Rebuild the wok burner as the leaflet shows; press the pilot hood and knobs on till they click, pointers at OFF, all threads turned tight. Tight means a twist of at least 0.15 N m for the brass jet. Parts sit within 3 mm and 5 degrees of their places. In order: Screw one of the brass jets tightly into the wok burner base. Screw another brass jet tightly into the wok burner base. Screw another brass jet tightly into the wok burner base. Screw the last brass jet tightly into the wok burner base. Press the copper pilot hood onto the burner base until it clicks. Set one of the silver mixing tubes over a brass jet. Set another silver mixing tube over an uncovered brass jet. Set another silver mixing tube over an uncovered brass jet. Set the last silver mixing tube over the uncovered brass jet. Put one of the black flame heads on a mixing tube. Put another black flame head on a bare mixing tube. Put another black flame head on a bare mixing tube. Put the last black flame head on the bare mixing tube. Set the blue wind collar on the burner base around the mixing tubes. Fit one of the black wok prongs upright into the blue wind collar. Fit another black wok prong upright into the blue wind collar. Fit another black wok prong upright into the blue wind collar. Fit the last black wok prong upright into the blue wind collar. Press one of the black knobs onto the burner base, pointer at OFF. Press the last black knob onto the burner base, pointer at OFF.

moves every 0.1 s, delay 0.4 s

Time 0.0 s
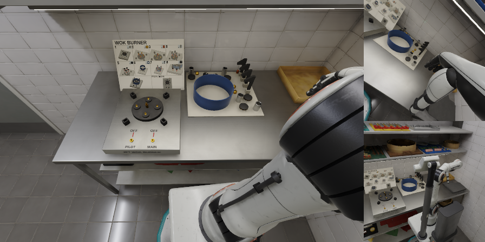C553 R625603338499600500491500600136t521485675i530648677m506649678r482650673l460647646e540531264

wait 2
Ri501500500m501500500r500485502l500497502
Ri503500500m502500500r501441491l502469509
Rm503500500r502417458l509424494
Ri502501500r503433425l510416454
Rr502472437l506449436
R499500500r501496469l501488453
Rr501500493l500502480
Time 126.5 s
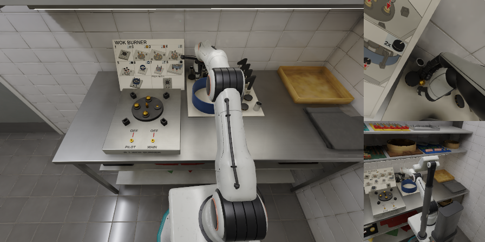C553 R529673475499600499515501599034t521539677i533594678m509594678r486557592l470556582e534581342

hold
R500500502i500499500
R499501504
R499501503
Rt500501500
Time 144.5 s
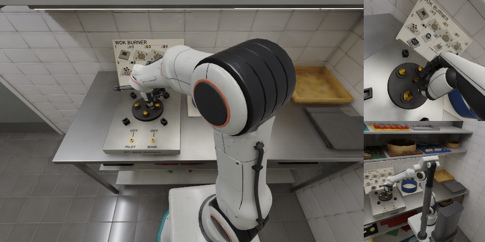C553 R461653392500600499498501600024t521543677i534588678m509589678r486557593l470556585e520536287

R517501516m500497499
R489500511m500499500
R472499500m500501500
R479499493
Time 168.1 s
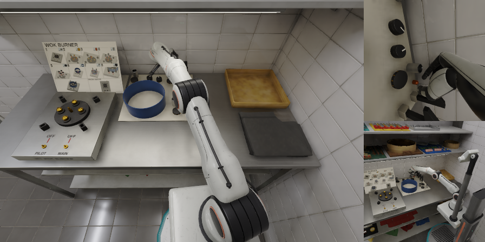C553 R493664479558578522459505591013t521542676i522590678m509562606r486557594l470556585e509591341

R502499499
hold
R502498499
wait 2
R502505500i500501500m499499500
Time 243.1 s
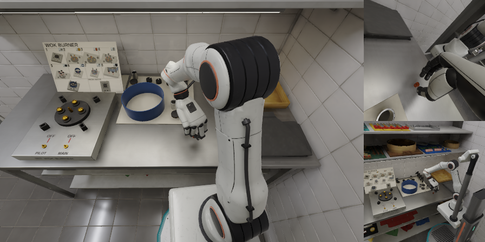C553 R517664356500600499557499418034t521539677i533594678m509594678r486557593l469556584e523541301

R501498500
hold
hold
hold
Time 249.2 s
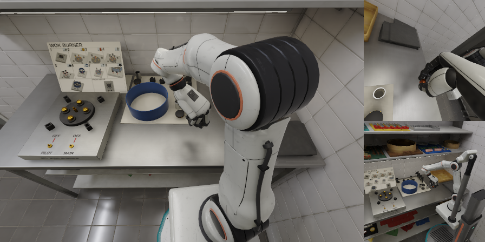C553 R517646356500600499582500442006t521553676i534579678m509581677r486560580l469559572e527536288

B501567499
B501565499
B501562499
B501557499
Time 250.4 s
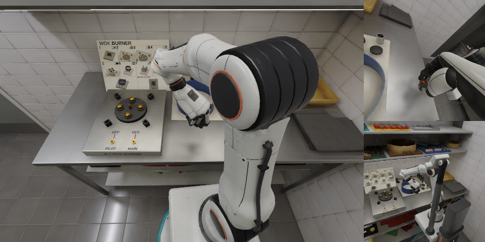C553 R518645356501600500582499442006t522553676i534580678m509581677r485561579l469559572e528535288

hold
hold
hold
R500493500
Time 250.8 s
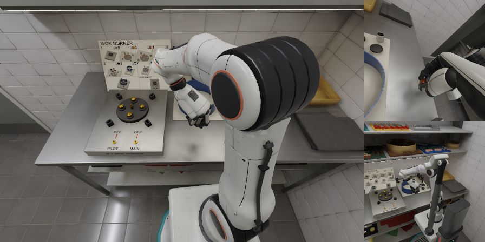C553 R518645356500600499582500442006t522553676i534580678m509581677r485561579l469559572e526535288

R497486501500499500500
R484484506500496500500
R469486511501493499500
R454492517501491499500
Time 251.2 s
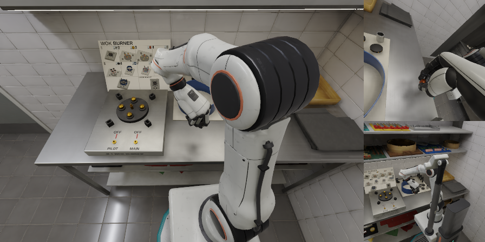C553 R517645356500600499582500442006t522553676i534580678m509581677r485561579l469559572e526536288

R444497521501489499500
R440499523501487499500
R438499523502487499500
R439499522502487500500
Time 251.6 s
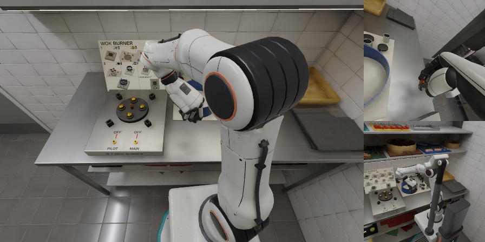C553 R508639360501600500586499448006t522553676i534580678m509581677r485561579l469559572e524536288

R439499522502487500500
R441499522503487501500
R444499521503487501500
R447498520503488501500
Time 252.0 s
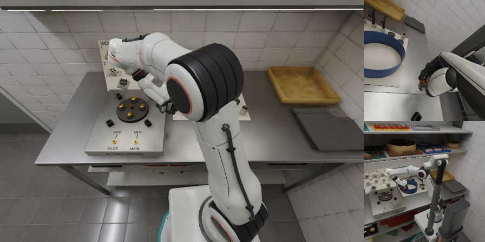C553 R482638370504600501593497464006t522553676i534580678m509581677r485561579l469559572e510543298

R452498518502489501500
R457498517502490501500
R462500515503491501500
R470505512502493501500
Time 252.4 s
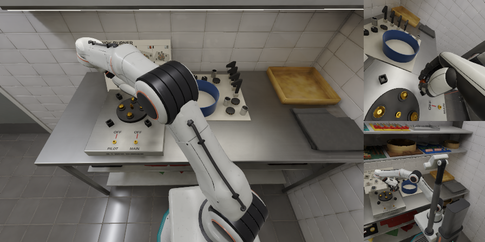C553 R457638380505600504598496482006t522553676i534580678m509581677r485561579l469559572e495556306

R479509508502495501500
R490512505
R497512502
R500507500
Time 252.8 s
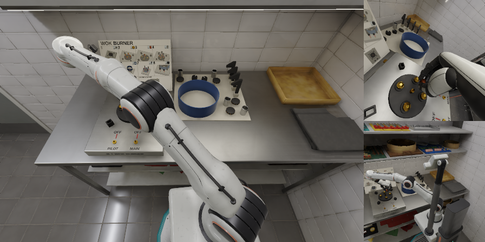C553 R439638387504600506600496496006t522553676i534580678m509581677r485561579l469559572e482571311

R501501499
hold
R501499499
Rt502516495i497488496
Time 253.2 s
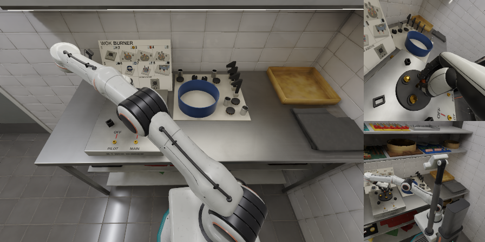C553 R434644389504600507600496499006t522553676i534580678m509581677r485561579l469559572e478578313

R502501499
R502504499499500500500
R502505499
R501506500
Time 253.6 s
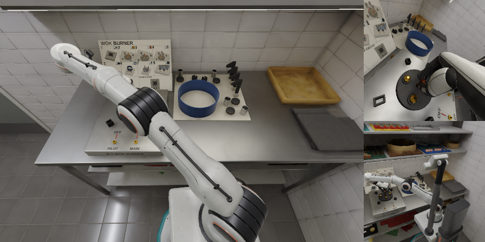C553 R434644389503600508600497499006t522553676i534580678m509581677r485561579l469559572e478577313

R501506499
R501505499
R501505499
hold
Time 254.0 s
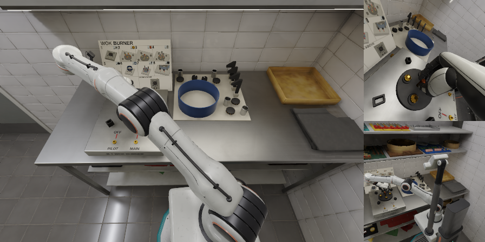C553 R435646389504600507600496499006t521553676i534579678m509581677r485561579l469559572e478578313

hold
R501502499
R501499499
R501497499
R501495499
hold
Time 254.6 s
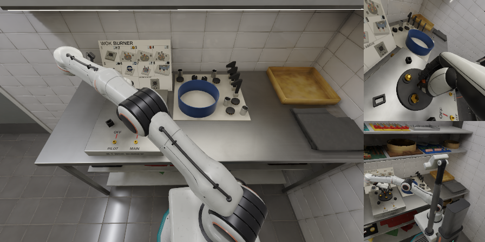C553 R434647389504600507600497499006t521553676i534579678m509580676r485561579l469559572e478578313

hold
R502498498
hold
hold
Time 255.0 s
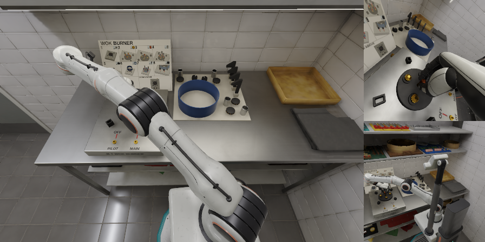C553 R434646389504600507600496499006t521553676i534579678m509581677r485561579l469559572e478578313

R501499499
hold
hold
R502499500
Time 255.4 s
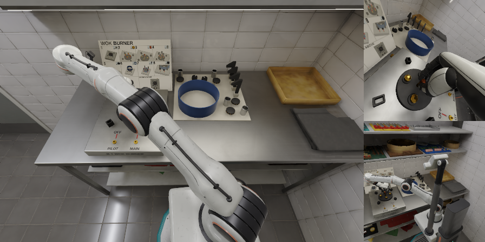C553 R435646389504600507600497499006t521553676i534579678m509581677r485561579l469559572e478578313

hold
R502499499
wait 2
R501498498500500497500
R501498498500500496500
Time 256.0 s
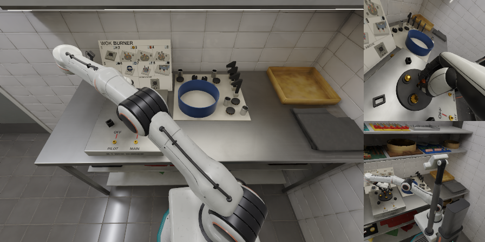C553 R435646389504600507600497499006t521553676i534579678m509581677r485561579l469559572e478578313

R500502498500500497500m499493498
R502505498
R502506499
R501505499
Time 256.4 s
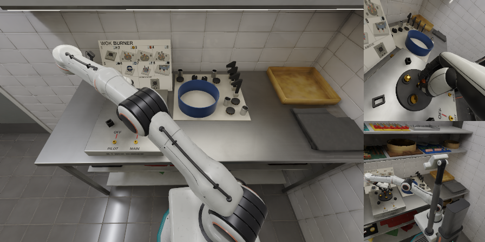C553 R435645389505600507600495499006t521553676i534579678m509581677r485561579l469559572e477579313

R501503498
hold
R501499499
Rt503514496i498489496m500495497
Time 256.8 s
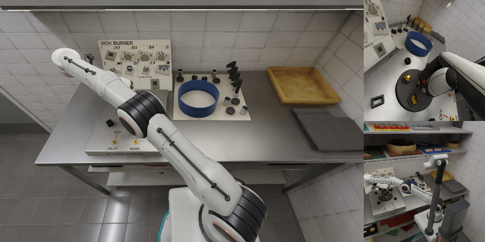C553 R435647389508599507600492499006t521553676i534579678m508580677r485561579l469559572e476581314

Rt503513496
R502502499t503521493i497486494m500492496
R502505499t503522492i496485494m500491496
R501507499
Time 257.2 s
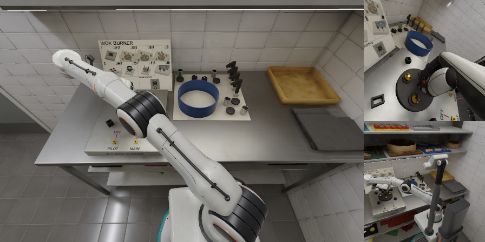C553 R435648388508599507600492499006t521553676i534579678m508580677r485561579l469559572e476582314

R501508498t504523491m500490495
R501511499t505526490i496484493m500488495
R501512499t505529488i496482492m499487494
R501511498t503532487i496484494m499487494
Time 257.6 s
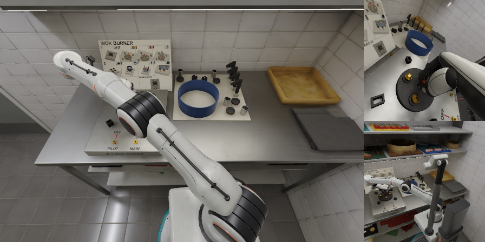C553 R435650389508599507600492499005t521553676i534578678m508580677r485561579l469559572e476582314

R501510498
hold
hold
R501505498499500500500
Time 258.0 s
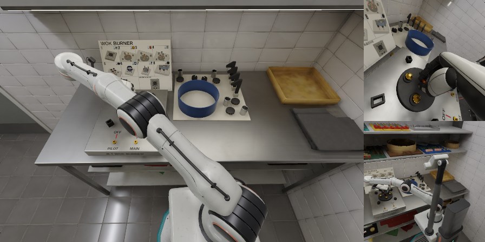C553 R435651389508599508600492499003t523553676i534577677m509579676r485561579l469559572e476582314

R501502498
R502498498
R502496498
R502495498
hold
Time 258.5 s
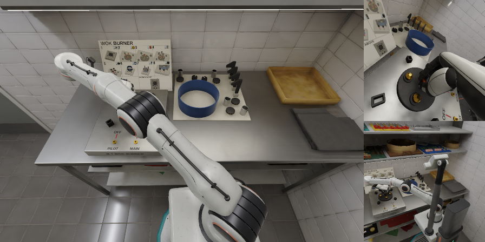C553 R435651389508599507600492499003t523555676i534577678m508580676r485561579l469559572e476582314

hold
R502496498t501516495i498492497m500493497
Rt500499500i500499500m500499500
Ri500501500m500501500
Rt500499500i500502500m500502500
Rt500499499i499502499m500502499
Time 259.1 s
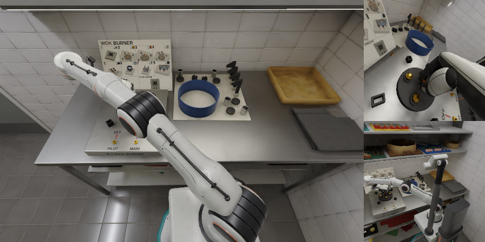C553 R435650388508599507600492499003t523554676i534578678m508580677r485561579l469559572e477582313

Rt500499499i499502499m500502499
Rt499492500i500511500m500509500r500498505l501498504
Rt499490501i500511500m501509501l500498504
Rt499494501i499507500m501506501r501496506l501497508
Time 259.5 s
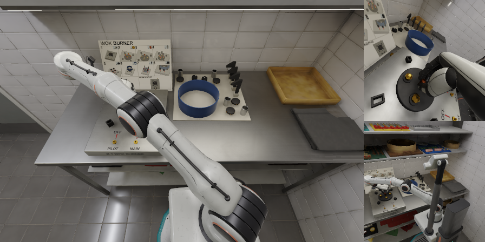C553 R435650389508599507600492499009t523551676i535581679m508582677r485561579l469559572e476581313

Ri499501500m501500501r500499507l500499505
R501498499i500498500r500499506l500500504
R501497499m500499500r500501505l501500502
R501497499r500500503l501500502
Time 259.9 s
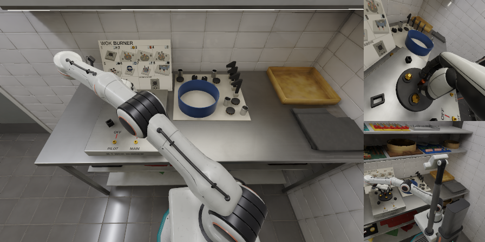C553 R435650389508599507600492499027t522543676i534591678m509591677r486559584l469557576e476581314

Rr500500503l501500502
Rl500500502
hold
Rl501499501
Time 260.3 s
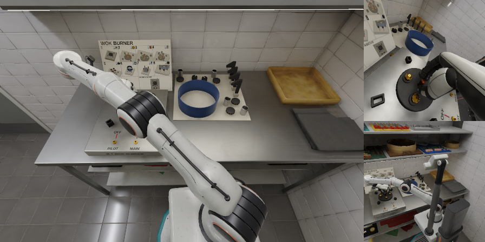C553 R435649389508599507600492499026t521542677i534590678m509590678r486557592l469556582e476581314

R502495499t500495500i500506500m500506500l501499501
R502488499t500489500i500511500m500511500
R505478499t500488500i500512500m500512500
R511470499m500507500
R522469500t500497500
R533477500
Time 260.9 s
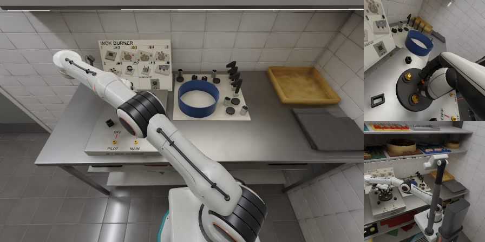C553 R435649389508599507600492499029t521541677i534591678m509592678r486557594l470555585e476581314

R541487500499500501500
R546496500
R551502501
R557504501499501500500
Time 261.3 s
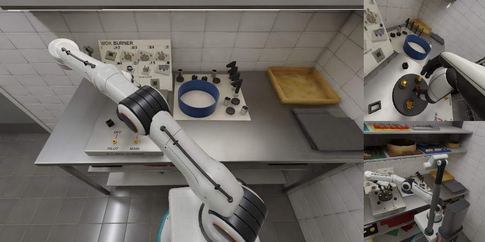C553 R439637389507599507600493499052t521530677i534603678m509603678r486557594l470555585e480574312

R561504501
R565505502499500500500
R566505502499500500500
R566505502499500500500
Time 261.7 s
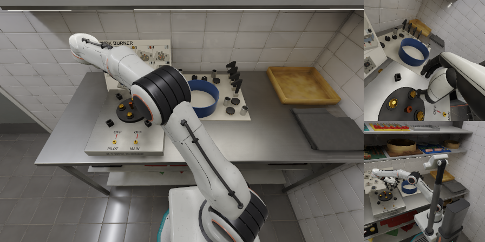C553 R458635390506600506600494500052t521530677i534603678m509603678r486557594l470555585e493558308

R565505502499501500500
R566505502
R566505502499500499500
R566505501499500499500
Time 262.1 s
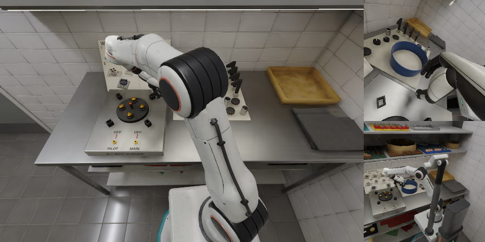C553 R485638390504600505600496499052t521530677i534603678m509603678r486557594l470555585e508546302

R566505502499500500500
R567505502
R567505502499501499500
R565505502499501499500
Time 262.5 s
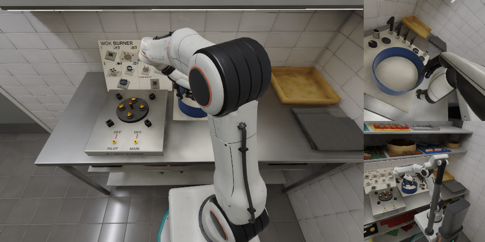C553 R513641391502600503600498499052t521530677i534603678m509603678r486557594l470555585e520540298

R567506503
R567505503500500499500
R566506502
R565506502500500499500
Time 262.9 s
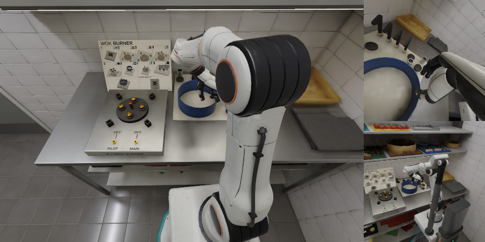C553 R541644392500600501600500499052t521530677i534603678m509603678r486557594l470555585e530538295

R558510502500500499500
R544517502500500499500
R527522501
R512519501
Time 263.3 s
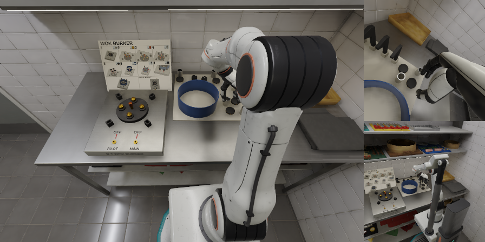C553 R569647393499600500600501499052t521530677i534603678m509603678r486557594l470555585e537537295

R503512500
R500505500
hold
hold
